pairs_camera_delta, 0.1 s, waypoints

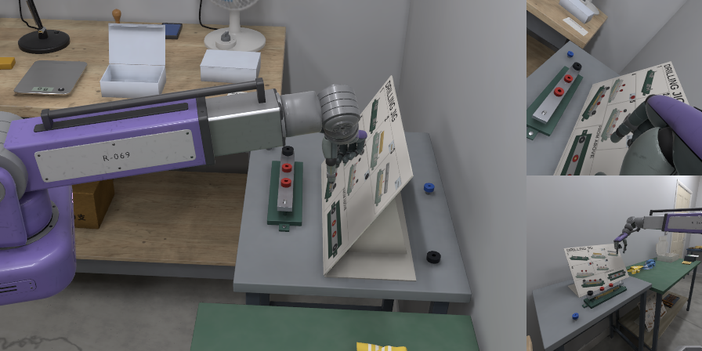R 143 -13 1413, -1 83 56, 27 -54 80, 21, tips 15 20 122, 15 75 123, 6 36 87, -9 31 78, -18 32 70. Base. Camera 1844, 1 -82 -57

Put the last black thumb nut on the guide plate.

position x=+0 y=-1 z=+1 rotation rx=+0.0 ry=+0.2 rz=+0.2 grip=-1 thumb thumb_x=-1 thumb_y=+0 thumb_z=+0 index index_x=+0 index_y=+0 index_z=+0 middle middle_x=+0 middle_y=+0 middle_z=+0 ring ring_x=+0 ring_y=+0 ring_z=-1 little little_x=+0 little_y=+0 little_z=+0 | base forward=+2 left=-42 turn_left=+1.0
